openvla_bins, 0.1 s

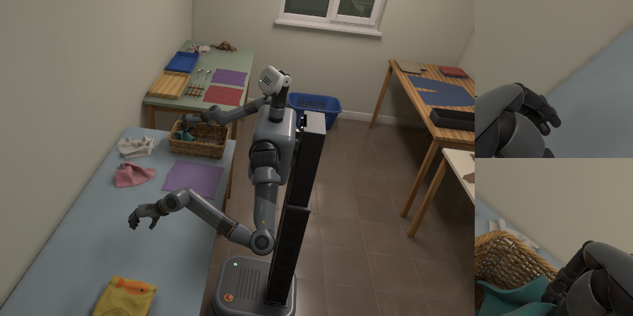R -307 -163 2276, -45 69 56, -88 -44 -17, 2, tips 7 32 123, 23 47 124, 6 53 127, -13 50 122. L -372 264 1539, -26 77 58, 95 30 3, 42, tips 17 -18 124, 26 -76 125, 6 -76 125, -15 -76 121. Base. Camera 2098, 9 -82 -57

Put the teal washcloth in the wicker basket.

131 131 130 128 128 128 0 128 128 128 128 128 128 128 128 128 128 128 128 128 128 128 128 128 128 110 128 128 128 128 128 128 128 128 128 128 128 128 128 128 128
